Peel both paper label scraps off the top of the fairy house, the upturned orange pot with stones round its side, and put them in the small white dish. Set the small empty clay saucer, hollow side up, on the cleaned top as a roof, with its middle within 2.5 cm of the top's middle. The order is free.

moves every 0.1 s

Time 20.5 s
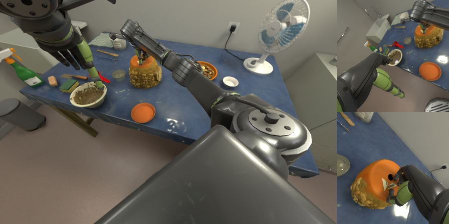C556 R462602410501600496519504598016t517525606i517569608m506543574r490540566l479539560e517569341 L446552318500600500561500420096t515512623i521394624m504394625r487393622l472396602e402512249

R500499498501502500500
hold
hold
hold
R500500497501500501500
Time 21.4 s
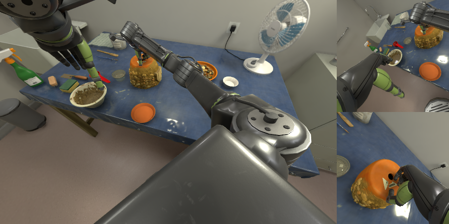C556 R462602409500600498519502598017t517525606i517570607m506543574r490540566l479539560e518571341 L446552318500600500561500420096t515512623i521394624m504394625r487393622l472396602e402512249

R499501493i499498500
R499501493
R499501493
Ri500497500
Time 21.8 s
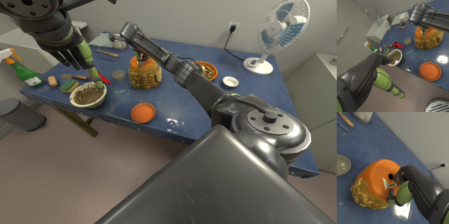C556 R461602407500600498520502598017t517525606i517571608m506543574r490540566l479539560e518572341 L446552318500600500561500420096t515512623i521394624m504394625r487393622l472396602e402512249

hold
hold
R502497498496499501500i500497500
R503493499493498501500
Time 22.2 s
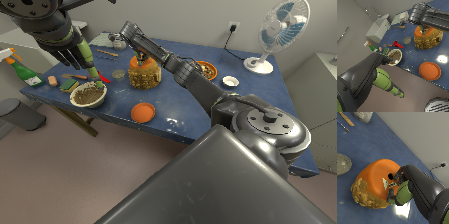C556 R462602407499600496519504598016t517525606i517569608m506543574r490540566l479539560e518572341 L446552318500600500561500420096t515512623i521394624m504394625r487393622l472396602e402512249

R503492499490499502500
R502493499489499502500i500501500
R501497499491500502500
R500499499493500501500
